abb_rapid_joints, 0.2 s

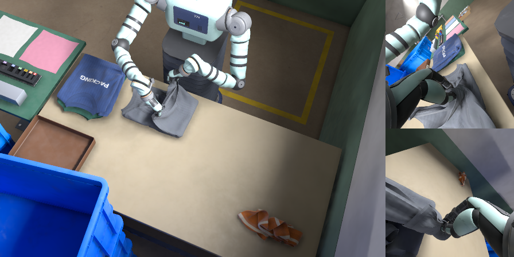R joints 61 24 -45 78 90 -79 5, 534 9 963, 0 1 -100, 37 93 0, 0, tips 12 29 104, 18 40 105, 3 40 105. L joints 30 21 -36 131 80 -113 38, 320 9 963, 0 0 -100, -37 93 0, 0, tips 13 -35 105, 17 -48 105, 2 -45 106. Torso joints 304. Base. Camera 1420 475 2671, -45 -14 -88, -38 92 5
T_ROB_R: MoveAbsJ [61.2,24.0,-44.9,77.8,90.0,-78.8,4.8], vmax, fine, tool0;
T_ROB_R: g_MoveTo 0.0;
T_ROB_R: Set_thumb [12.0,28.6,104.4];
T_ROB_R: Set_index [17.9,40.2,104.9];
T_ROB_R: Set_middle [3.0,40.3,105.2];
T_ROB_L: MoveAbsJ [29.5,21.4,-36.4,130.6,80.0,-113.2,38.3], vmax, fine, tool0;
T_ROB_L: g_MoveTo 0.0;
T_ROB_L: Set_thumb [12.9,-34.6,104.8];
T_ROB_L: Set_index [17.0,-47.7,104.9];
T_ROB_L: Set_middle [1.5,-44.7,105.6];
Set_torso [304.0];
Set_base [0.0,0.0,0.0];

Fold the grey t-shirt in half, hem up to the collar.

T_ROB_R: MoveAbsJ [61.5,23.7,-45.1,77.6,89.7,-78.8,5.1], vmax, fine, tool0;
T_ROB_R: Set_thumb [16.7,59.7,89.5];
T_ROB_R: Set_index [14.9,20.5,93.6];
T_ROB_R: Set_middle [4.6,29.4,98.8];
T_ROB_L: MoveAbsJ [29.2,21.7,-36.0,130.9,80.2,-112.9,38.0], vmax, fine, tool0;
T_ROB_L: Set_thumb [16.3,-64.3,88.4];
T_ROB_L: Set_index [16.5,-29.7,96.3];
T_ROB_L: Set_middle [4.1,-33.0,99.7];
Set_base [0.0,-35.3,0.0];
